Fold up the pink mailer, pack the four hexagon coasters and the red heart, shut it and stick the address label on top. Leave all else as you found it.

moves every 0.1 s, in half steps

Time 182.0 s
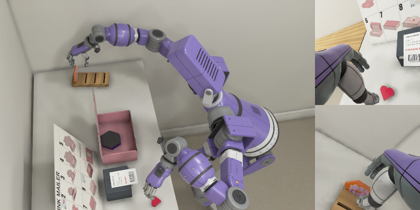C549 R396850626492600499400492496051t515514624i521579626m504580625r488580621e497821640 L498853450501600501568498574062t515491624i521415625m504415625r487414622e569825419

R446504529
R458504521501502498500
R479504508
hold
hold
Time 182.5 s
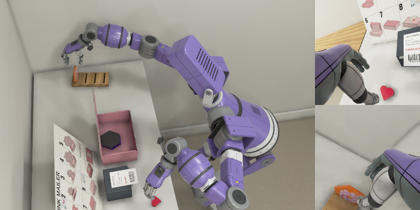C549 R389850630494600500400494497051t515514624i521579626m504580625r488580621e488820627 L498853450501600501568498574062t515491624i521415625m504415625r487414622e569825419

R497524501t500502500i500498500m500498500r500498500 L502538496500502500500
R497548501t500508500i500492500m500493500r500495500 L501576494500504500500
R499552502t500501500i500499500m500499500r500495500 L501588492500506500500
R500544500t501510499i500495499m500498500r500495500 L501584494500506500500
R500542500t500501500i500497500m500499500r500498500e505514513 L502572494
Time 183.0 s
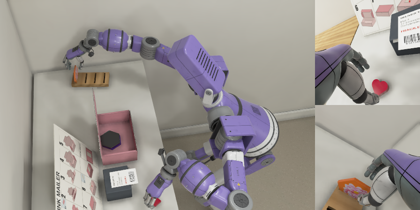C549 R389861630493600500400493497040t515521624i521575625m504577625r488574621e489825630 L498873449502600501571498571062t515491624i521415625m504415625r487414622e574830419

R499536497t500504500i500495500m500496500r500495500e507510509 L502554496500502500500e515508500
R501522503t499502500i500496500m500496500 L501538498
R500506500499500502500m500496500 L500526500
Rt500504499i500497499m500499500 L500524500
Rt501515496i500491498m500496499 L500518500
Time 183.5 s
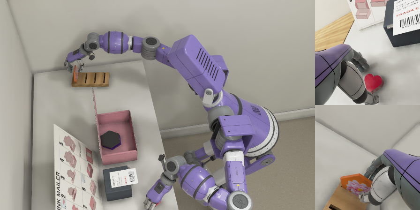C549 R389866630493600500400493497031t515525624i521569625m504571625r488570621e490827632 L498882448502600501571498570062t515491624i521415625m504415625r487414622e576832419

Rt501500500i500500501m500500501 L500512500
Rt501508499i500496500m500497500
Rt499493502i500505501m500499500 L500502500
Rm500499500
Rt499497501i500499500m500498500r500498500 Lt500497500i500503500m500503500r500503500
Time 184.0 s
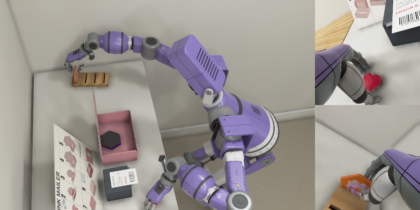C549 R389866630493600500400493497028t515526624i521569625m504569625r488570621e490827632 L498883448501600501571498570062t515491624i521415625m504415625r487414622e576832419

Rt500502501m500496501r500495500 Lt500495500i500505500m500505500r500505500
Ri500496500m500495500
Rt500504500i500496500m500495500r500495500 Lt500496500i500505500m500505500r500505500
Rt500505500m500494500r500495500 Lt500496500i500505500m500505500r500505500
Ri500496500m500495500r500495500 Lt500496500m500505500r500505500
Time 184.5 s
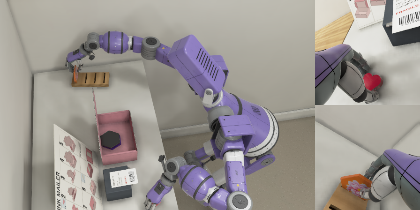C549 R389866630493600500400493497016t515531624i521562625m504562626r488562622e490827632 L498883448501600501571499570049t515485624i521419625m504422625r487422622e576832419

Rt500504500i500496500m500495500r500495500 Lt500496500i500505500m500505500r500505500
Rt500504500i500496500m500494500r500495500 Lt500496500i500505500m500505500r500505500
Rt500504500i500496500m500495500r500495500 Lt500496500i500505500m500505500r500506500
Rt500504500i500496500m500495500r500495500 Lt500496500i500505500m500505500r500506500
Rt500505500i500496500r500495500 Lt500496500i500505500m500505500r500506500
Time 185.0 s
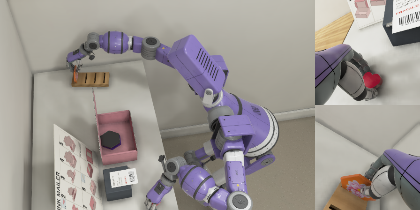C549 R389866630493600500400493497005t515536625i521557625m504555626r488555622e490827632 L498883448501600501571499570039t515480625i521423626m504429625r487430622e576832419

Rt500500499i500496500m500500499r500495500 Lt500496500i500505500m500505500r500506500
Rt500500499i500495500m500500499r500500499 Lt500501500i500506500m500499500r500506500
Rt500504499i500499500m500498499r500498499 Li500506500m500499500r500506500
Rt501519494i499495497m500494498r500498499 Li500506500r500506500
Rt503531488i499488494m500491497r500497499 Li500507500r500506500
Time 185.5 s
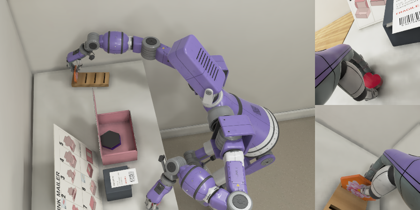C549 R389866630493600500400493497003t515537625i521554625m504554625r487554622e490827632 L498883448501600501571499570037t515481625i521428626m504429626r487439622e576832419

R500498500t505537482i499482491m501489495r501495498 Li500507500r500506500
R500484500m501488494r501494497 Lt500490498i500506498m500503499r500496500
R500468500 Lt502476494i500512496m500507498
R500454500t505534483i503481491 Lt503464489i500518494m500510497
R504448500r501498499 Lt504464488i499521494m500510497
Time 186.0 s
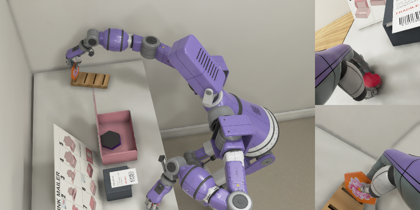C549 R389858630493600500400493497000t517539624i519556625m503553625r488550620e490824631 L498883448501600501571499570032t515477624i521429626m504431625r487436622e576832419

R526442505t503533483i503478490r500501501 Li499523493m500511496
R553440508 Lr500501500
R571450487499500502500
R579466458498498504500t501532483r500497499
R577480438498496506500e553500558
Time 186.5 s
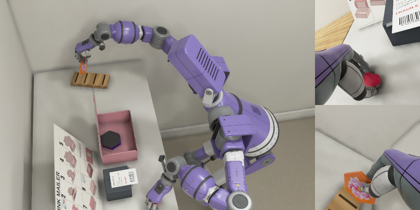C549 R405845625490599500401490496000t517540624i518556625m503553625r488550620e501821645 L498883448501600501571498570031t515477624i521429626m503431625r487437622e576832419

R575486428498496506500e548498545 L500500500
R575488423498496506500e535496530 L500484500
R573488423498496506500t500532483i501477489 L500462500
R571488426498496506500 L501434498
R572486424498496506500t499532484 L500410500
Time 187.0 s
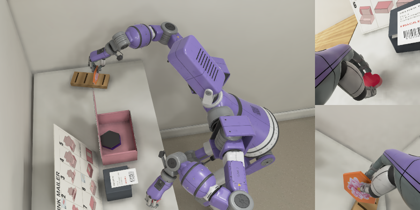C549 R425842605483599498402483493000t517539624i521556626m503553625r487550621e511821654 L498872448501600501571498570031t515477624i521429626m503431625r487437622e576831419

R570488424499496506500i498479489r501497499 L500402500
R567488422499496506500 L497404503500502500500
R553492414499494508500t498533483i497480490e488486488 L481424514500514500500
R539498406498494510500i496483492e474482475 L465452526500526500500
R530502402497496512500e464484467 L457478534500532500500
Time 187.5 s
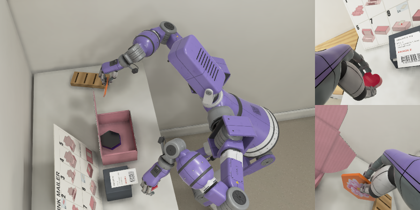C549 R439840581474596497404474490001t517538625i524554625m504553625r488551621e509818652 L493852452501600501580498560031t515477624i521429626m503431625r487437622e569825419

R527502398496496514500e456484457 L453494538500536500500e466484507
R524500399498494514500e454482450 L453500538500536500500
R525500397498494514500e451482442 L454500537500536500500
R524502399498494514500e451484433 L454502537500536500500
R524502399498496514500r501495497e450484424 L453502538501536503500
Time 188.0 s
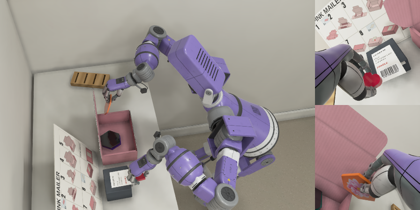C549 R444840553461592493409460486001t517538625i524554625m504553625r488551621e496814637 L481852463502600500595498530031t515477624i521429626m503431625r487437622e559822421

R524502399498496514500e453484417 L453502538501536503500
R522504403498494514500e460490417 L454500537500534500500
R519520410497496512500e463500419 L453500538500534500500
R511540429498496510500e472508429 L454500537502534501500
R500564459 L454500537501536503500
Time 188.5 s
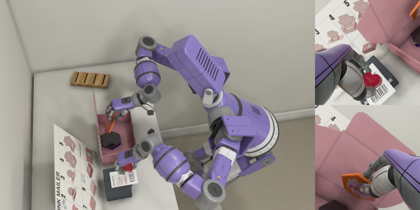C549 R448846529451587491415450483001t517538625i524554625m504552625r488551621e485812615 L468852473502600500600498497031t515477624i521429626m503431625r487437622e548821424

R491580485 L457500534501534503500
R490574498 L473502523500520500500
R491558500 L490502509500506500500
R496540500e497516497 L502500501
R498530499
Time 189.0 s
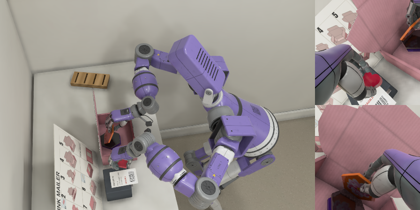C549 R446862529451587490415450483001t517538625i524554625m503552625r488551621e482822613 L463852477502600500599498484031t515477624i521429626m503431625r487437622e543821427

R498516499
hold
hold
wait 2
Rt497534483i496482491m501489494
hold
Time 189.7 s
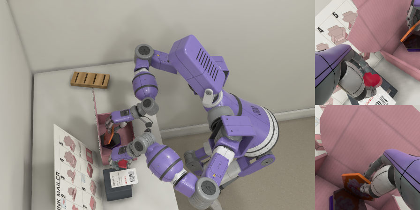C549 R446864529451587490415450483001t517538625i523554625m503552625r488551621e482823612 L463852477502600500599498484031t515477624i521429626m503431625r487437622e543821427

L503500499
hold
hold
Rm503489493r500497499
R500502500t498526489i500485494m502491495r500498499
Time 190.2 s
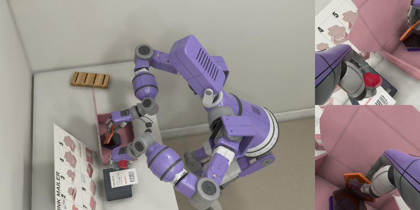C549 R446864529451587490415450483000t516538625i520555625m503552625r488550620e482823612 L464852477502600500599498484031t515477624i521429626m503431625r487437622e543821426

R498504499501500498500t499509497i500495498m500497499r500499500
R498508499502500496500t500499500i500501500m498500500r500501500
R500512500501500492500t500499500i499502500m499502500r500502500 Lt505466487i499524492m502512496
R502514501501500487500t500499500i499502500m500502500r500503500
R504516502503500484500t499499499i500503500m500503500r500503500
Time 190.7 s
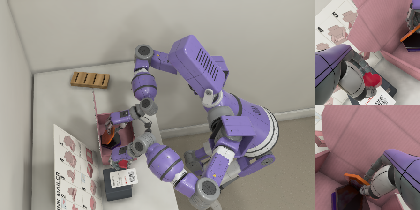C549 R446866529456589491412455482006t516535625i520557625m502554625r488551620e482823612 L464852477502600500599498484031t515477624i522429626m504431625r487437622e543821426

R506522502503500482500t499496499i500506500m500508500r500508501
R506528501503500482500t499491499i500513500m500511500r499513501
R508530501503500484500t499485499i501519500m500516500r500516501
R512528503504500486500t499479498i501522499m501523499r500518501
R514528504502500490500t500485499i501512500m502518500r500512501e500500496
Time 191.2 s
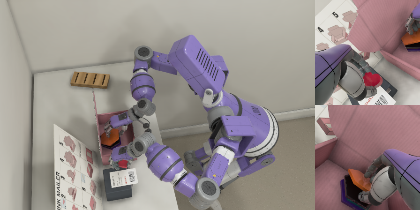C549 R449873529471595494406470481040t515519624i521576625m502572625r488569621e482826612 L464852477502600500599498484031t516477624i522429626m505431625r487437622e543821426

R518524503501500492500t500494500i500504500m502508500r500511500e500502496
R520518504502500494500t500501501i500498501m501500501
R516512503502500496500
R510502502501500494500
R505464504503500488500m500498500
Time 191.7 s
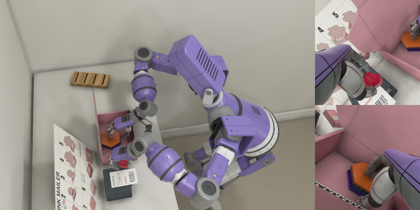C549 R453877530476597495405476481052t515514624i521580626m504581625r488580622e482826612 L464852477502600500599498484031t516477624i522429626m505431625r487437622e543821426

R496424509503500484500
R488402519501500487500e516442522
R481406533501500492500
R476430555502498494500
R474454574502496494500 L497500507
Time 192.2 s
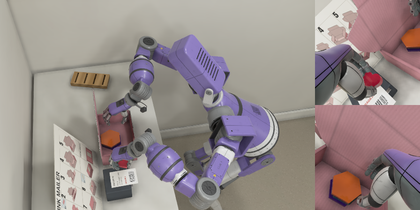C549 R450856538486599497403486480050t515514624i521579626m504579625r488580622e486815620 L464852477502600500599498484031t516477624i522429626m505431625r487437622e543821426

R473472588502496496500 L486498542
R474488595502496496500e543510582 L477496579
R474496600500494496500e549516582 L471496597
R475496598500494496500e550516572 L471496597
R476496594502496496500e549514563 L473496593
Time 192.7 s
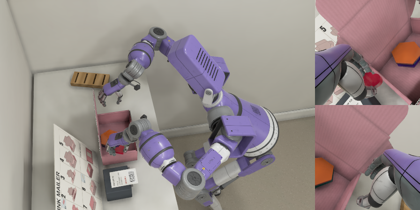C549 R444852564490599497404490475050t515514624i521579626m504579625r488580622e499818642 L458851497502600499599498484031t516477624i522429626m505431625r487437622e528818436

R478498597503498497500 L472496595
R482506597506502496500 L470494594e439482565
R488516597509508495500 L472498595e444480569
R498524595511514494500 L473506593e448490569
R502528595513518495500 L475522583e454500565
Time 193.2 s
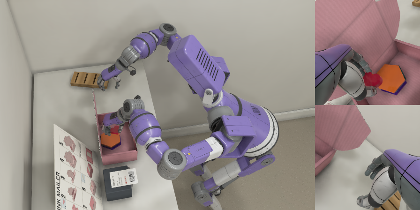C549 R440854591494600504402495479050t515514624i521579626m504579625r488580622e511822654 L450851523502600499599498484031t516477624i522429626m505431625r487437622e512813454

R502532590513520495500 L486552548e471520536
R501530592513520495500 L495576517e486536507
R503530593514520493500e519508511 L500586500e494542493
R502530590514520493500 L501574498e496540494
R501532592516520494500 L500552500e497528497
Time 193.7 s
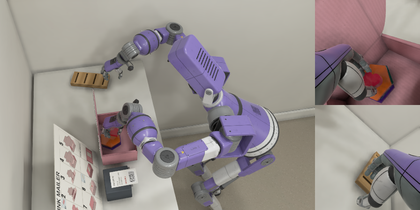C549 R442863616502599516400503498050t515514624i521579626m504579625r488580622e520826660 L449869529502600499599498484031t516477624i522429626m505431625r487437622e508822458

R503530589513518495500 L500530500e499516497
R502518555508512497500 L501516498e502506496
L501514498
hold
L500504500
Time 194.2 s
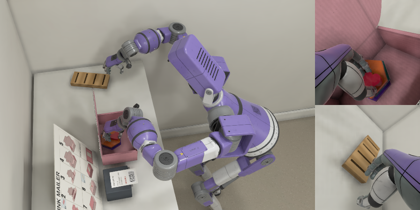C549 R442867629507597522400505507050t515514624i521579626m504579625r488580622e523828662 L449875529502600500599498484031t516477624i522429626m505431625r487437622e508824458

hold
hold
R502528494500504500500t500503500i500497500m500498500r500497500 Lt503474492i498518495m500509497
R506554492500506500500t500504500i500498500m500499500r500495500 Lt501491498i499506499m500503499
R505562493500506500500t501515498i500492499m500496500 Lt500501500i500499500m500499500r500499500
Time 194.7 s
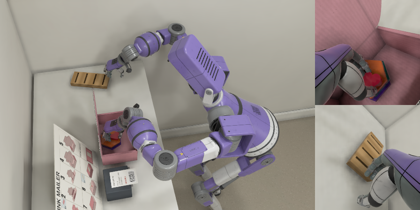C549 R443874628507597522401505510046t515517624i521577626m504578625r488577622e523829662 L449875529502600500599498484033t516478624i521429626m504431625r487437622e508824458

R502554496t500503500i500497500 Lt500501500i501499500r500498500
R492538499t501511498i500493499m500496499 Lt500501500i500498500m500498500r500497500
R485524500t500495501i500501500m500499500 L500496500t500501500i500498500m500497500r500497500
R478514501501498498500i500501500 L506474501t500505500i500495500m500494500r500493500
R468514504501494498500i500504501m501506503 L513448501t499510500i500491500m500490500r500486500
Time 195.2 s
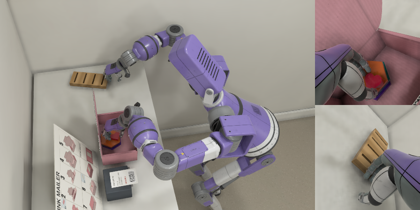C549 R439880627506597522401504510035t515521624i521571625m504569623r488575622e521830661 L450871529501600500599499484042t516482624i522424626m504425625r487431622e508823458

R458514506499492497500i500505501m501507503 L518428495t499507500i499493500m500493500r500486500
R452514505500490496500i500505501m501508503 L523418486500504500500i499497500
R447514506500490496500i500505500m501509503 L526434476500514500500e529468469
R443514506500488496500i500505500m501510503 L523456466500526500500e537484455
R440514507500488496500m501511503 L521476466501534503500e538500453
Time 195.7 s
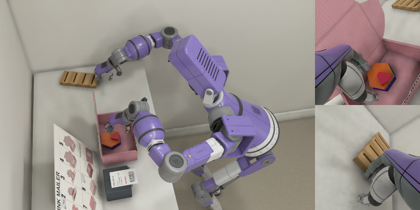C549 R426880629503597523400503500039t515519625i521575625m504570624r488575622e514830657 L457854523500600500596500471053t515487624i521419626m504420625r487419622e514815451

R441514505500488496500m501511503e464494473 L516492468501536503500t500499500
R443514506500488496500m501511503e464492471 L514500469502536501500
R443514506499488497500i500501500m501512503 L514500469502534501500
R447514506499490497500i500498500m501512503 L516500468501536503500
R455514504500490496500m501512503 L515500470501536503500
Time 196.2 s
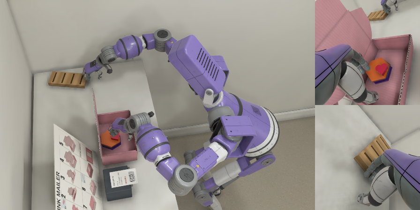C549 R411880630501597523400503491041t515519625i521576625m504573626r488575622e505829650 L462853514497600501580503440052t515487624i521420626m504420625r487419622e523820439

R463514504500492496500m501511502 L515500470499536502500
R474510504500494496500i500499500m500511502 L516500468500536500500
R499486506i500499500 L516500468502536501500
R525456507m500509501 L514500469501536503500
R536424507m500499499 L516498468501536503500
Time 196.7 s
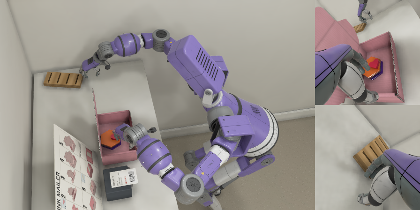C549 R411874632502597523401505487045t515519625i521574625m504584628r488575622e504828649 L466853505496600503555505417052t515487624i521420626m504420625r487419622e530825433

R537412505m500492498 L521498468501534503500
R537408505m500491498e522468514 L519498467501536503500
R533416505 L516498468499536502500
R520446504 L516500468500536500500
L517500470502534501500e506504496
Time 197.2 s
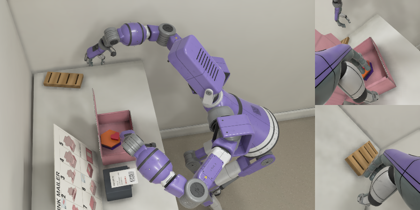C549 R419854633502597523401505487041t515519625i521574625m504575625r488575622e509822653 L471852496495600506524507403052t515486624i521420626m504420625r487419622e534829431

L510500482500520500500
R500500500
L500500500
L500500500500500500500
hold
R501496492t500503500i500497500m500497500r500497500 L500508500
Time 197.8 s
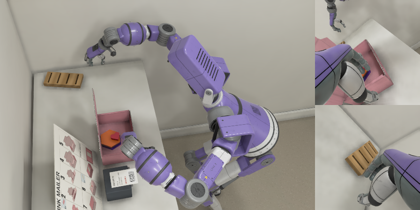C549 R419854633502597523401505487041t515519625i521574625m504575625r488575622e509822653 L472852495495600507518507402052t515487624i521420626m504420625r487419622e534829430

R512480462498498499500t500505500i500495500m500495500r500495500 L500538500
R524462430494496498500i500495500r500495500 L503564499
R529452412493496497500t500505500i500495500m500495500r500495500 L503558499500498500500
R530450411494498498500t500504499i500498499m500499499e486472481 L500536500
R530452411494496498500t501513497i500493499m500496499e487468479 L499522502
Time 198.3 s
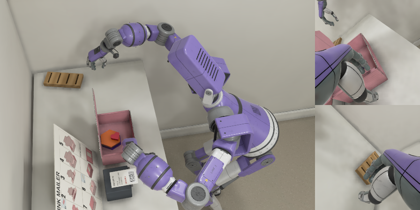C549 R425844614503598519401506484028t515525624i521568625m504569625r488568622e506818649 L472863495495600506519507402052t515486624i521420626m504420625r487419622e536834429

R531452413493496497500t500502500i500499500m500499500 L500516500
R531452413493496497500t500507499i500496500m500497500 L501510498
R529452412494496498500t499495502i500503501m499500501
R528452410494496498500t499496501 Li500500499
R527452413493498497500e479466458
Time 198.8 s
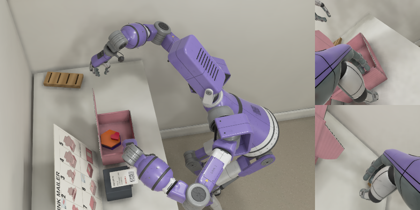C549 R433831590504599514402506480023t515529624i521566625m504567625r488568622e501810641 L472865495495600507519508402052t515486624i521420626m504420624r487419622e536835429

R529452412493498497500e482460455
R529452412494496499500 Lm499499502
R530452411494496499500
R530452411493496497500
R527454412493496497500
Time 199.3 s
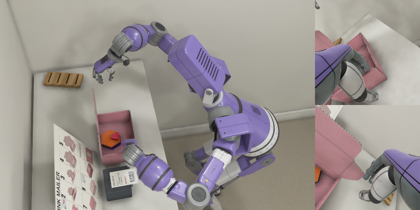C549 R441818566505600507403507477026t515527625i521567626m504567626r488568622e495800627 L473865495495600507519508402052t515487624i521420625m504420625r487419622e537835429

R528452410493496497500e492460438
R526450409494496499500 Lm500499502
R519456417494498504500
R492466433491502516500e489492454
R464476452490504528500e486508472
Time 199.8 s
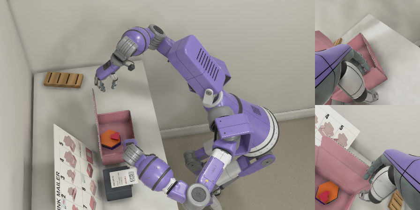C549 R445806543501600501403501475026t515526625i521567626m504567626r488568622e493792611 L473864495494600508519508402052t515486624i521420625m504420625r487419622e537835429

R449486467489506535500e483522484 Lm500499501
R448496475491506535500e483526493 Lm500498501
R458520482493506527500
R472544488495504517500
R485558495
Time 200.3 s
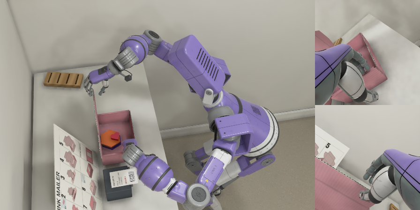C549 R433808536475597495405474481026t515526625i521567626m504567626r488568622e489799610 L472865495494600507519508402052t515487624i521420625m504419625r487419622e537835429

R494556499
R498536499
R500514500
R500502500
hold
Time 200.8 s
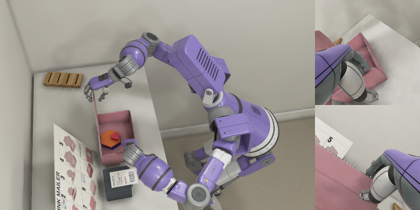C549 R432816536474596495405474481026t515526625i521567626m504567626r488568622e487803612 L472865495494600507519508402052t515487624i521420625m504419625r487419622e537835429

Rt500504500i500496500m500497500r500497500
Rt500506500i500494500m500494500r500495500
Rt500506500i500494500
Rt500505500i500494500m500494500r500495500
Rt500505500i500494500m500494500r500495500
